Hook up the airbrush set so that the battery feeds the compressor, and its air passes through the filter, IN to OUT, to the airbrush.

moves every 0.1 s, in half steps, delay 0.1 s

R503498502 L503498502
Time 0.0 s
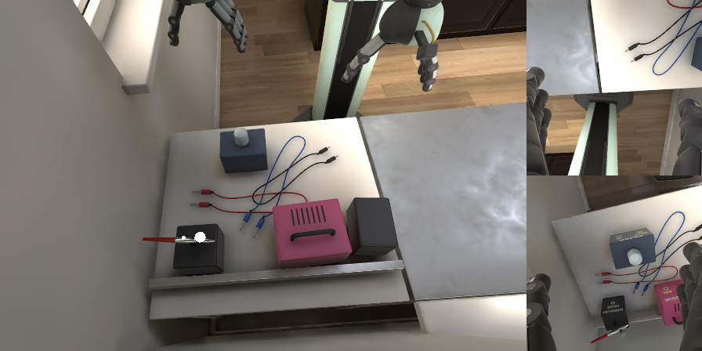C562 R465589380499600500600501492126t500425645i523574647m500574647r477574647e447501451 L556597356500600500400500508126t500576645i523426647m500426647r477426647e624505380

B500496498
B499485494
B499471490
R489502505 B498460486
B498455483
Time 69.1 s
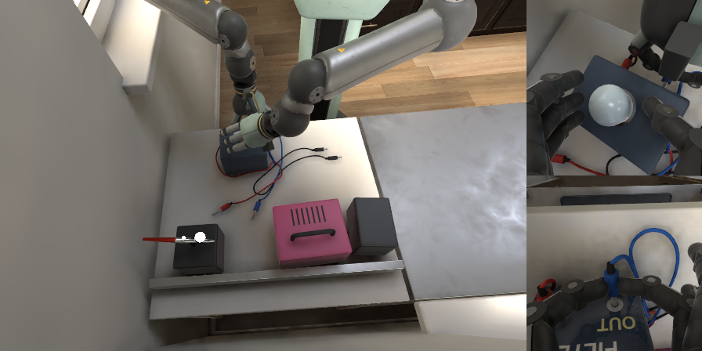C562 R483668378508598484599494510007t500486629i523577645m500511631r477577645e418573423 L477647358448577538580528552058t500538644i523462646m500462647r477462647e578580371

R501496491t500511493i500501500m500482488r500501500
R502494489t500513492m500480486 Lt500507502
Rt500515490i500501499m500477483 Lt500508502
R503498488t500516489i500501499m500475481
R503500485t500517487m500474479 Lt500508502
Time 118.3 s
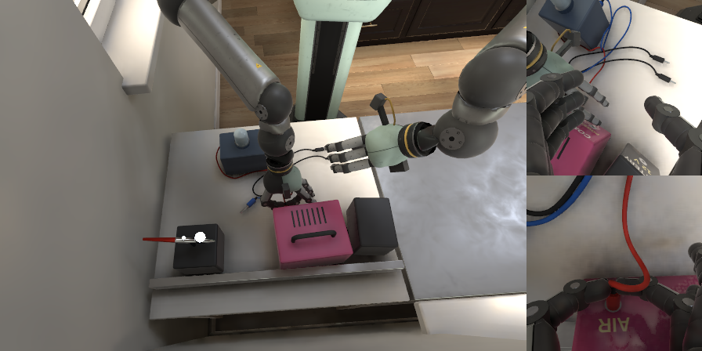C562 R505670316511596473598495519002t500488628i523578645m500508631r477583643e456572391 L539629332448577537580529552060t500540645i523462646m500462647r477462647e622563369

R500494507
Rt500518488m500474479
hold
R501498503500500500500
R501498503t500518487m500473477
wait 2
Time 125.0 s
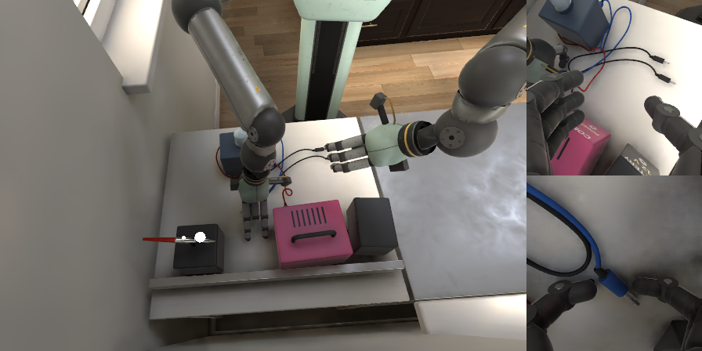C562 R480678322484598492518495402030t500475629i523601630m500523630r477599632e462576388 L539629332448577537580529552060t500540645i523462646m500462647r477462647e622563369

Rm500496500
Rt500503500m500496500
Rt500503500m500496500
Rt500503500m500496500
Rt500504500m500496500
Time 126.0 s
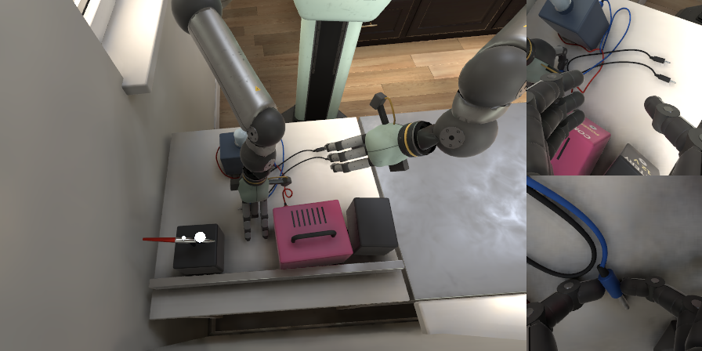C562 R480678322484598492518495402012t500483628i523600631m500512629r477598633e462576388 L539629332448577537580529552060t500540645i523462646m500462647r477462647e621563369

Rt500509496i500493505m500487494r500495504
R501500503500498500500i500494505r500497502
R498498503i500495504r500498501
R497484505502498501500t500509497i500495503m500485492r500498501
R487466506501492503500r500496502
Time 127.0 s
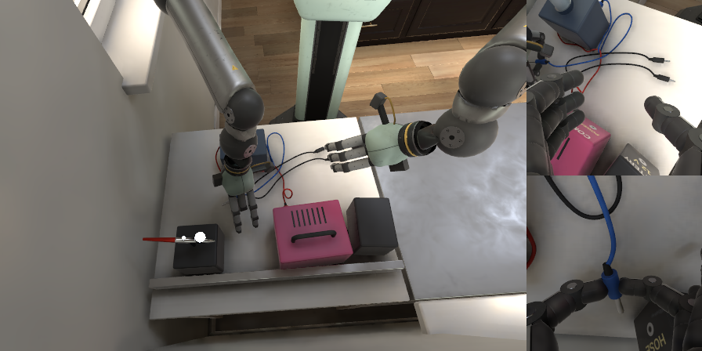C562 R469668321484598485546494411008t500485628i523585642m500511630r477584643e451568394 L539629332448577537580529552060t500540645i523462646m500462647r477462647e622563369

R456492497499440502500i500496502
R459496497500438500500e463504523
R465498496500438500500i500499500e468512519
R467502495500440500500i500499500
R470504492497440501500e479514513
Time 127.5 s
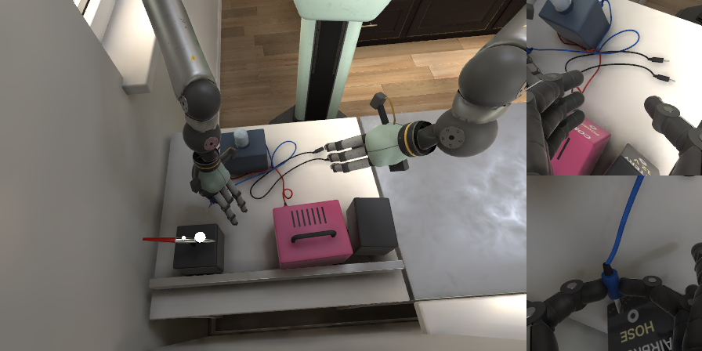C562 R457667320494597478587494452008t500485628i523580644m500511630r477582644e440566401 L539629332448577537580529552060t500540645i523462646m500462647r477462647e622563369

R475506491494442501500i500497501e481520511
R481512489493448500500e483530508
R488516482493460500500e495534497
R493518481497476501500
R501510488497488501500
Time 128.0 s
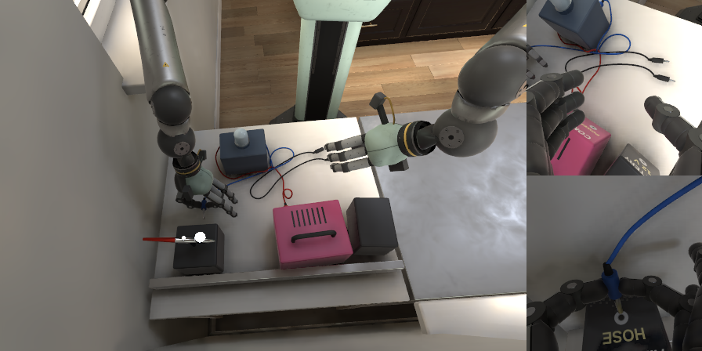C562 R450670316506596473600494499008t500485628i523578645m500511630r477582644e435571405 L539629332448577537580529552060t500540645i523462646m500462647r477462647e622563369

hold
R502498504
hold
hold
R502498501
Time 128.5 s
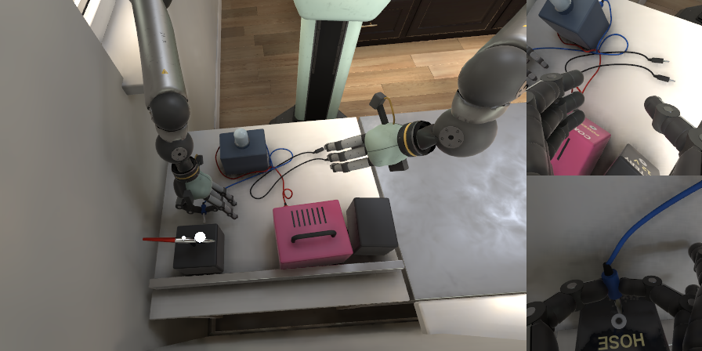C562 R450672314507596472600494505008t500485628i523578645m500511630r477582644e435572404 L539629332448577537580529552060t500540645i523462646m500462647r477462647e622563369

hold
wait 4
R502496501504504501500
R503494499507510500500
R505492496509512501500
R505492496509514501500
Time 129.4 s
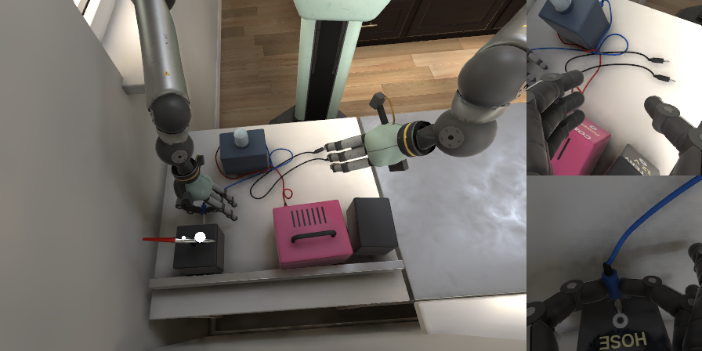C562 R450671314506597475600494500008t500485628i523578645m500511630r477582644e437572402 L539629332448577537580529552060t500540645i523462646m500462647r477462647e622563369

R505494496507512500500
R503494495506508499500
R501494491503504499500
R504496491
R503498492
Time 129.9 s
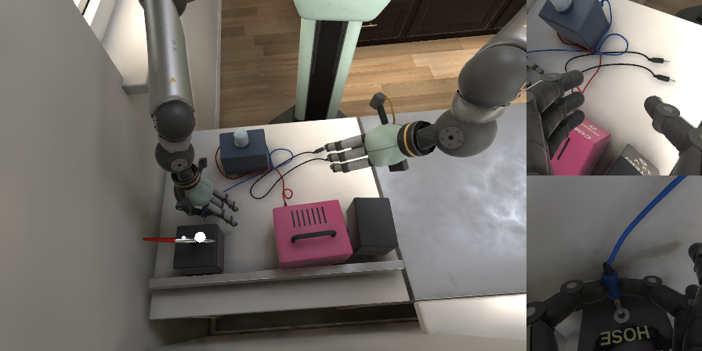C562 R450670311504598480599494492008t500485628i523578645m500511630r477582644e444573397 L539629332448577537580529552060t500540645i523462646m500462647r477462647e622563369

R503498492
R501498491
R501496491
R501496491
R502496494t500508497m500484489
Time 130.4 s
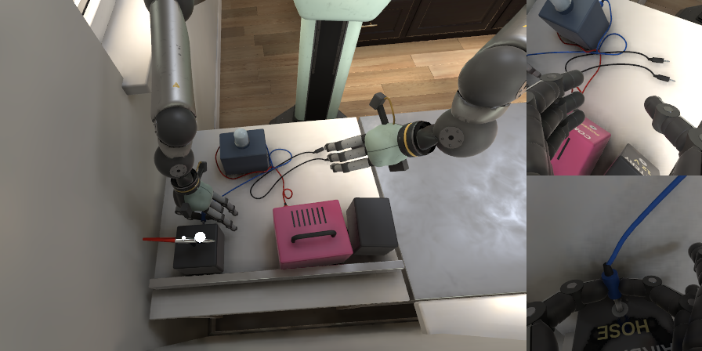C562 R451670308504598480599494492008t500485628i523578645m500511630r477582644e447574395 L539629332448577537580529552060t500540645i523462646m500462647r477462647e622563369

R501496496
R502496494
R503494492
R503494492
R501496491
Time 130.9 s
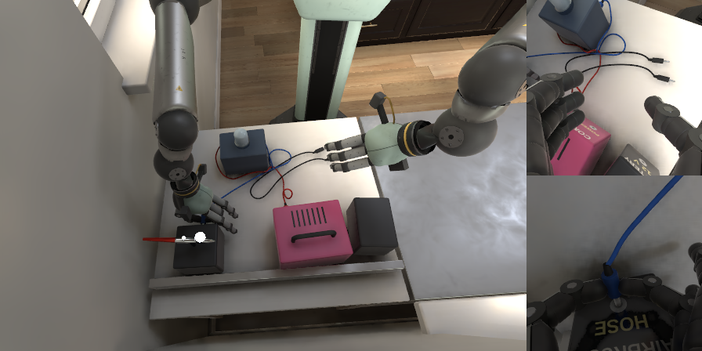C562 R451670307504598481599494492008t500485628i523578645m500511630r477582644e450575393 L539629333448577537580529552060t500540645i523462646m500462647r477462647e622563369

R501498503
hold
hold
hold
hold
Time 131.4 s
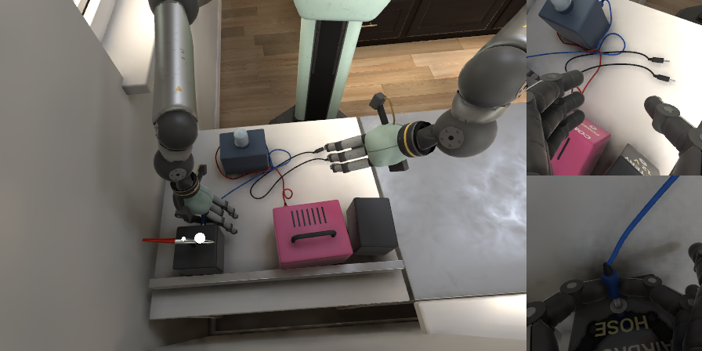C562 R451670307504598480599494492008t500485628i523578645m500511630r477582644e450575393 L539629332448577537580529552060t500540645i523462646m500462647r477462647e622563369

hold
Rt500509496m500482488
Rt500513493m500477483
R502496501m500477482
R503496499t500515492m500475480
R502496497t500515491m500474478
R502494494
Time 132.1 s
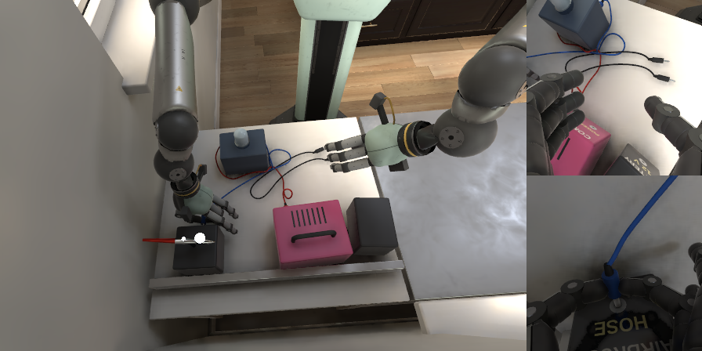C562 R451670307504598480599494492007t500486628i523578645m500511630r477582644e450575393 L539629332448577537580529552060t500540645i523462646m500462647r477462647e622563369

R502494494
R501494491t500515492
R501494491
hold
R502496497
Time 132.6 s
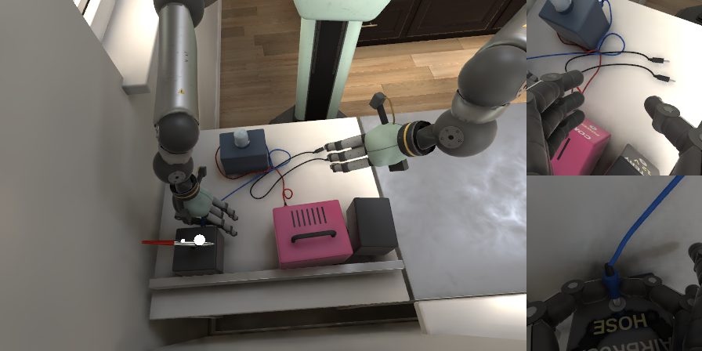C562 R451670305504598481600494492007t500486628i523578645m500511630r477582644e453576392 L539629332448577537580529552060t500540645i523462646m500462647r477462647e621563369

R502496501
R502496504
R501496506
hold
R502496504
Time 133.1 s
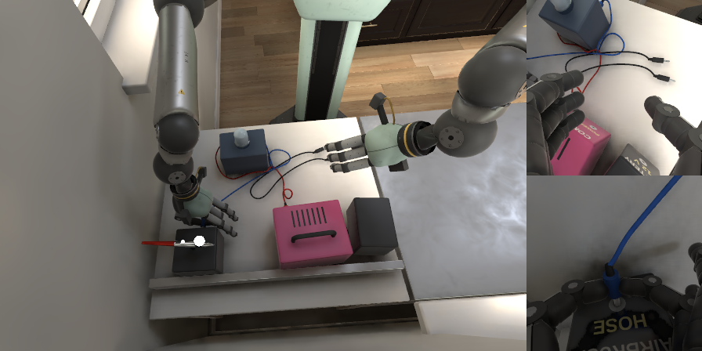C562 R451670305504598480600494492007t500486628i523578645m500511630r477582644e452576392 L539629332448577537580529552060t500540645i523462646m500462647r477462647e622563369

hold
Rt500512494m500477483
Rt500505498m500490495
Rt500499500m500499500
Rm500501500
Rt500499499
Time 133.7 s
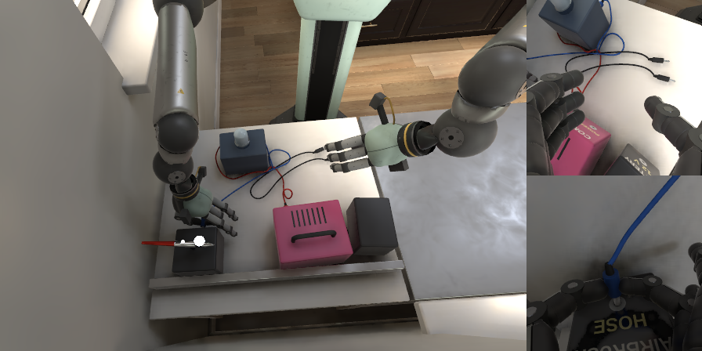C562 R451670305504598480599494492009t500485629i523578645m500511631r477582644e452576392 L539629332448577537580529552060t500540645i523462646m500462647r477462647e622563369

Rm500501499
Rt500498499m500502499
Rt500495500i500507497m500506499r500506497
Rt500494501i500514492r500511493
Rt500497501i500514492m500503500r500510493
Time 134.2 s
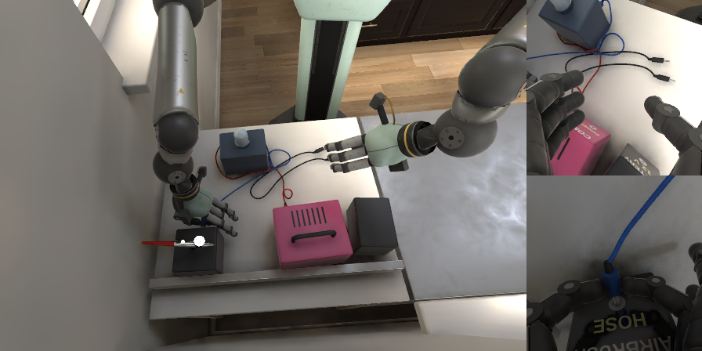C562 R451670305504598480599494492015t500482628i523579645m500515630r477584643e452576392 L539629332448577537580529552060t500540645i523462646m500462647r477462647e622563369

R501498506t500500501i500513491r500512491
R500500514494496501500i500511493r500513490
R498500525492488502500i500508494r500511491
R496498531490486501500i500506495
R498496528490486501500i500504497r500503497
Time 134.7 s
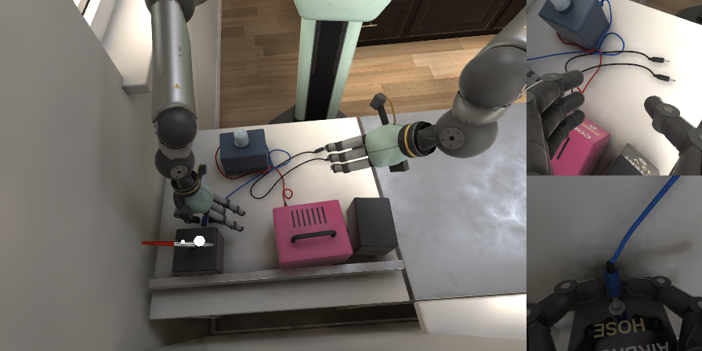C562 R451670307504597477600495496020t500480629i523599632m500518630r477599632e446574396 L539629332448577537580529552060t500540645i523462646m500462647r477462647e622563369

R499498519493490500500r500503497
Rr500504496
hold
Rr500503498
R502498504
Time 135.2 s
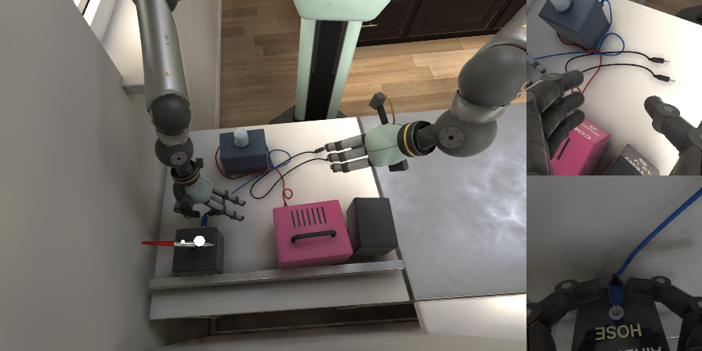C562 R450670311506596472600495503020t500480629i523603629m500518630r477600632e439573401 L539629332448577537580529552060t500540645i523462646m500462647r477462647e621563369

R504504505r500503498
R505510503
R505508503
hold
hold
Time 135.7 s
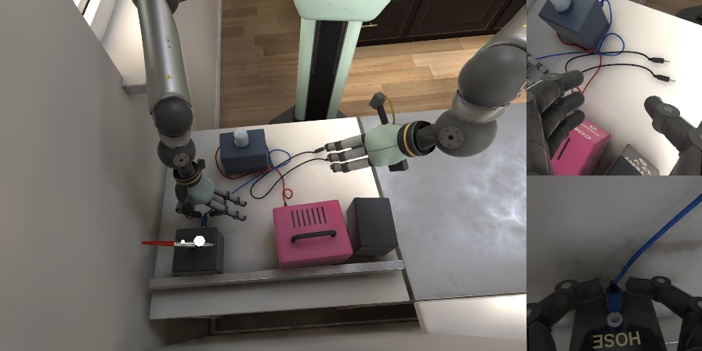C562 R451672311506596472600495503020t500480629i523603629m500518630r477602630e439574401 L539629332448577537580529552060t500540645i523462646m500462647r477462647e622563369

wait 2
Rt500503500m500497500
Rt500505500m500495500
hold
Rt500504500m500495500
Rt500503500m500495500
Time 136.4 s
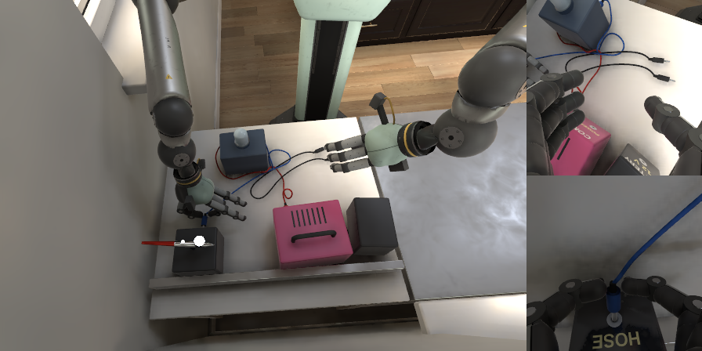C562 R451672311506596472600495503012t500484629i523603629m500514630r477602630e439574401 L539629332448577537580529552060t500540645i523462646m500462647r477462647e622563369

Rt500503500m500495500
Rt500504500m500495500
Rt500500499m500495500
R502498501t500499499m500495499
Rm500497499
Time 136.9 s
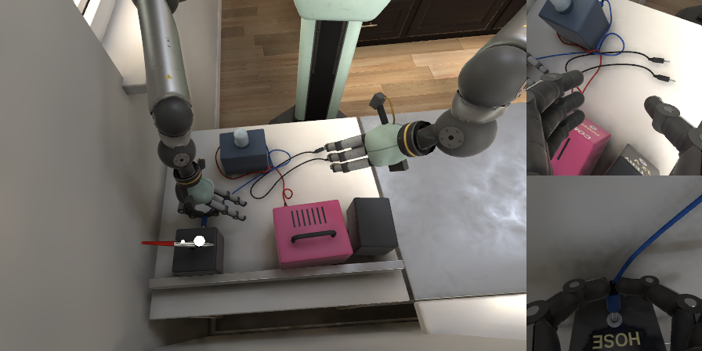C562 R451672311506596472600495503004t500486630i523603629m500508631r477602630e438574401 L539629332448577537580529552060t500540645i523462646m500462647r477462647e622563369

Rt500507496i500499501m500491494r500499500
Rt500514492i500496504m500482487r500497503
Rt500518488i500493506m500476480r500494505
Rt500517489i500493506r500494505
R502496501i500494505m500477481r500493505
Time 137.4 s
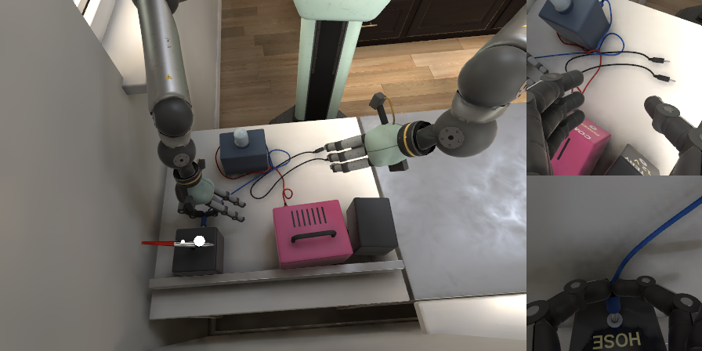C562 R451672311506596472600495503000t500489628i523598633m500505629r477597634e439574401 L539629332448577537580529552060t500540645i523462646m500462647r477462647e621563369

R500492500i500493505r500494504
R498488499t500516489i500494504m500476481r500496503
R498486499t500515490m500477483r500494503
R498490496t500512493i500495503m500481487r500495503
R500496493t500514491i500495503m500479484
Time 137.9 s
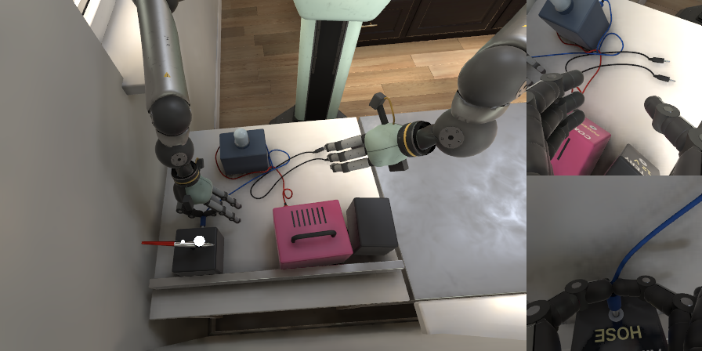C562 R450670311506596473600494503000t500489628i523589640m500506630r477587641e439573401 L539629332448577537580529552060t500540645i523462646m500462647r477462647e621563369

R500496493t500516489i500495503m500476481r500495502
R503492492i500496502m500475480r500496502
R503490492t500516489r500496502
R503490492i500498501r500496502
R503494492i500497501
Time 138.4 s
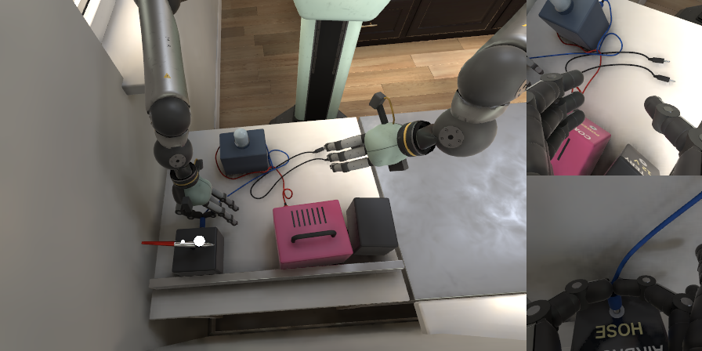C562 R450670309506596473600494503000t500489628i523583643m500506630r477581644e440573400 L539629332448577537580529552060t500540645i523462646m500462647r477462647e621563369

R501496491
R502496489
R504494486i500497501r500499500
R504494483
R505494482
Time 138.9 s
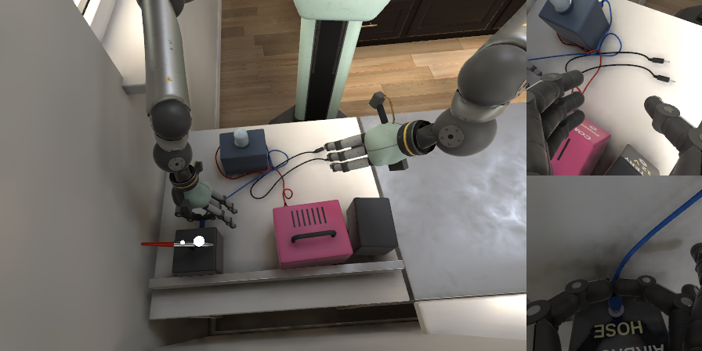C562 R450670308506596473600495503000t500489628i523579645m500506630r477578645e442574399 L539629333448577537580529552060t500540645i523462646m500462647r477462647e621563369

R504494479
R507492476
R504494479
R504492483497500501500
R505492482
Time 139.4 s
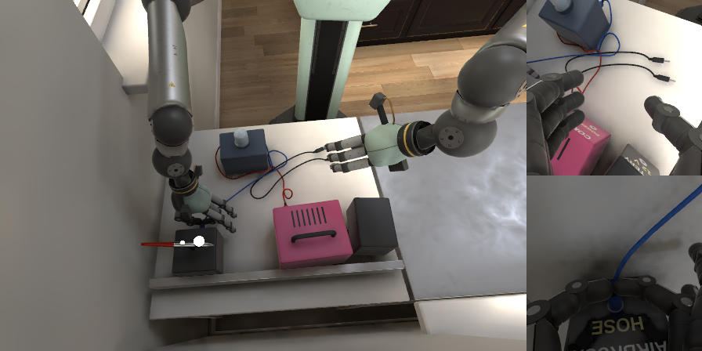C562 R450670305506596474600495503000t500490628i523578645m500506630r477578645e445575396 L539629333448577537580529552060t500540645i523462646m500462647r477462647e621563369

R504492479
R504492476
R505492474
R504492472
hold
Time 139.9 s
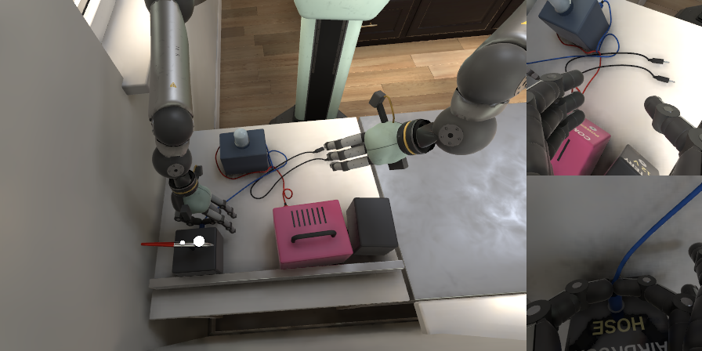C562 R450670305506596474600495502000t500490628i523578645m500506630r477578645e447576395 L539628333448577537580529552060t500540645i523462646m500462647r477462647e621563369

R501500498500500500500
hold
hold
hold
hold
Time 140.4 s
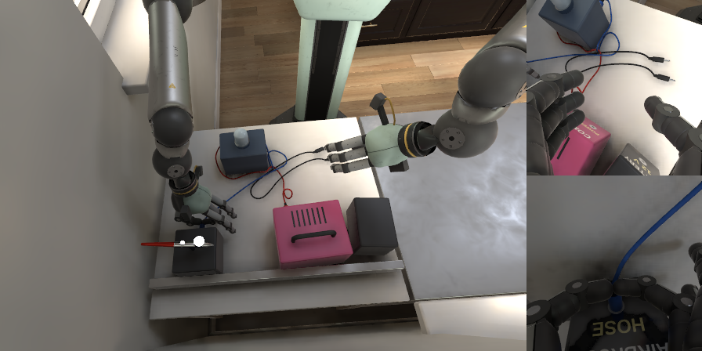C562 R450670305506596474600495502000t500490628i523578645m500506630r477578645e446575396 L539629332448577537580529552060t500540645i523462646m500462647r477462647e621563369

hold
R504500498
R503500499
R502500504
hold
R501500506
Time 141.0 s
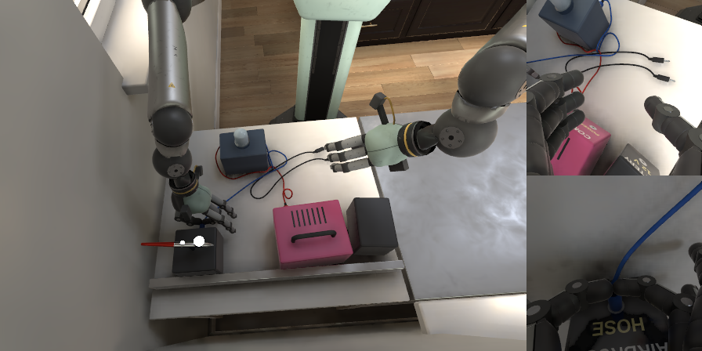C562 R450670305506596474600494502000t500490628i523578645m500506630r477578645e445575396 L539629332448577537580529552060t500540645i523462646m500462647r477462647e621563369

hold
hold
Rt500514491i500502499m500478483r500502499 L507502500493498503500
Rt500504496i500511494m500491492r500511494 L515508496484496506500
Rt500492501i500517490m500508499r500518489 L526512491476494511500
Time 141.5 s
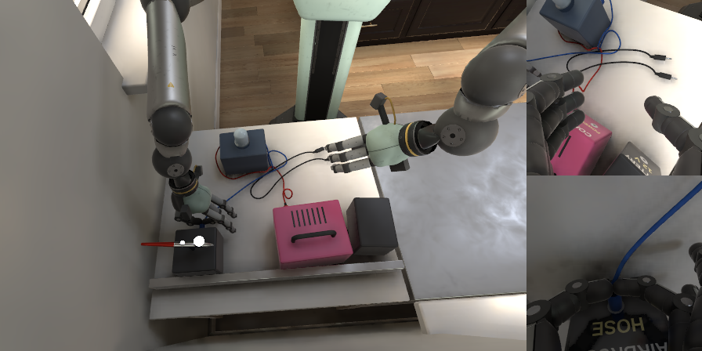C562 R450670305506596474600494502000t500490628i523579644m500506630r477579644e445575396 L540629332447577534579532552060t500540645i523462646m500462647r477462647e624564369

Rt500488502i500519488m500515500r500517489 L531516487467492514500
R501500506t500487503i500516489m500516501r500513491 L534520485462490518500
R502496504t500491501m500511501 L537522484458486520500
R504482508500498500500t500497500m500503501r500505496 L539524481457484522500
R511466517500494500500r500504497 L535526480458482523500
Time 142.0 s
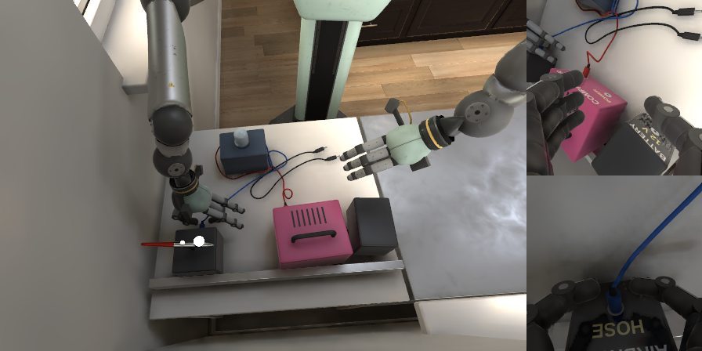C562 R450670306506596474600494502027t500477629i523602629m500522630r477599631e445575397 L548635327433575501568560543060t500540645i523462646m500462647r477462647e649574377

R533460529500482500500 L528536480463480523500e570554549
R557462541500468500500 L516548480467482521500e548554539
R578468545500458500500 L492558483478488514500e513546513
R589478547500452500500 L474562485491494506500
R593486548502448501500 L473546482
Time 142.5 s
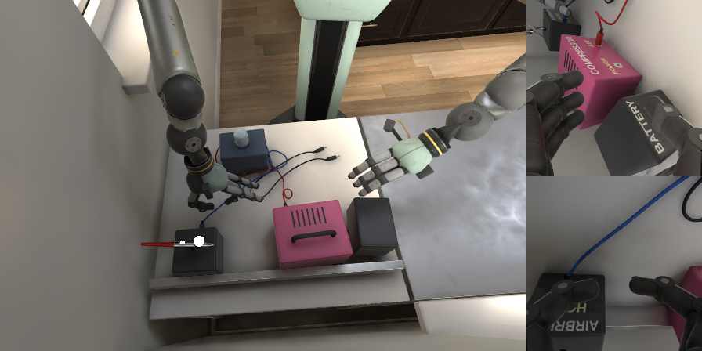C562 R465660315513596476596495529026t500477629i523603629m500521631r477603629e439567402 L551647320424559472551580532060t500540645i523462646m500462647r477462647e665588387

R591488547502446501500 L484526480
R596486550501438498500e516476494 L493510481
R591488551501430498500 L497500483
R575490550501426498500 L497496486
R563496547501424498500 L497498486
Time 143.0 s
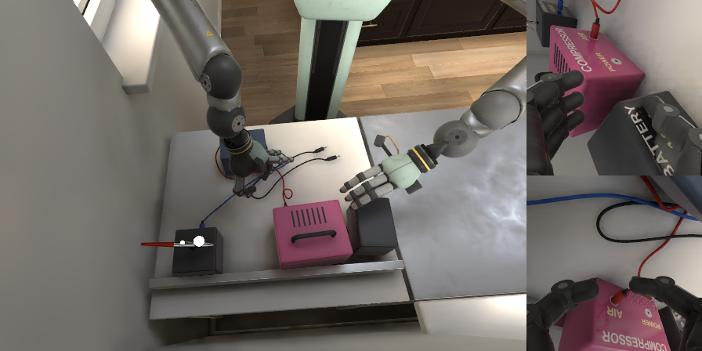C562 R491657328524596487563495578026t500477629i523603629m500521631r477603629e441561402 L548652315424559472550580532060t500540645i523462646m500462647r477462647e659591383

R555502547501424498500 L497498483
R558510553503424499500 L497498479
R565520558500438500500e536488483 L497498476t500498500
R573528561500450500500 L499498476
R575532564501464498500 L501498477
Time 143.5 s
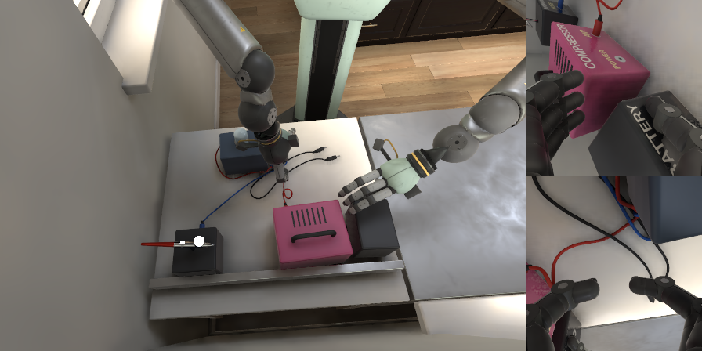C562 R508660343527596504502495600026t500477629i523603629m500521631r477603629e449557398 L546652312424559473550580533061t500541645i523462646m500462647r477462647e657591381

R579536565501474498500 L501498477t500497500
R574538562500482500500
R569534556500488500500 L505496489
R555526544500490500500 L506486502t500497500
R538518533500492500500 L506470513496500499500t500497500
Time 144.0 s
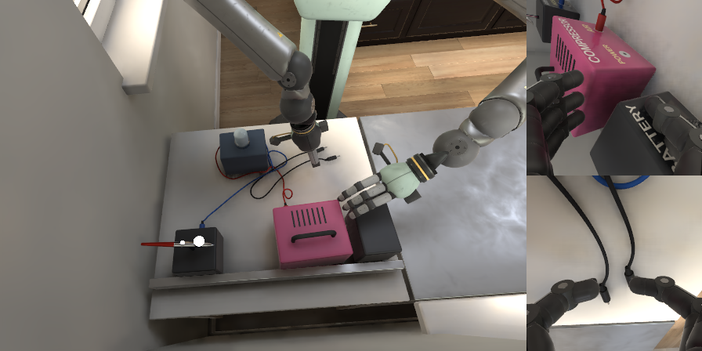C562 R528669359526596510482495598026t500477629i523603629m500521631r477603629e457560393 L546652310424559473550580533061t500541645i523462646m500462647r477462647e655592380

R518508519 L503446517t500496500
R504500508 L498428513t500497500
L488426492501502496500t500501500
L476436467503502492500e456458468
L466458446507500490500e430458458
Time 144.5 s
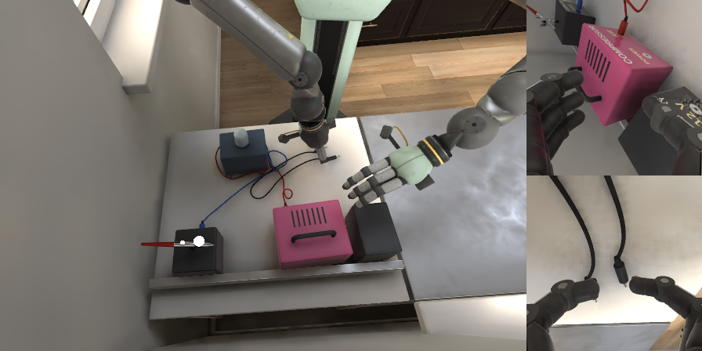C562 R532671363526596510479495598026t500477629i523603629m500521631r477603629e459562391 L545637310425560472552579532058t500538645i523462646m500462647r477462647e657586381

L458478433509500487500e408462450
L456488429507502486500
L457490428506502484500
L459488429506500484500
L461494436507500486500e352472476
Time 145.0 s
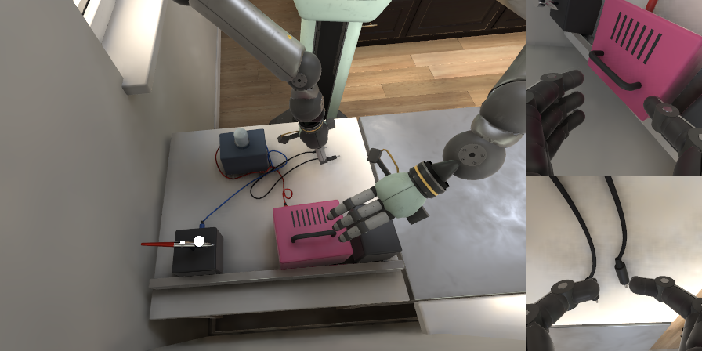C562 R532671362526596511479495598026t500477629i523603629m500521631r477603629e459562391 L535632290433571478561570537059t500539645i523462646m500462647r477462647e632576370

L468494447505500489500e361478489
L475492462501498491500
L489492481
hold
hold
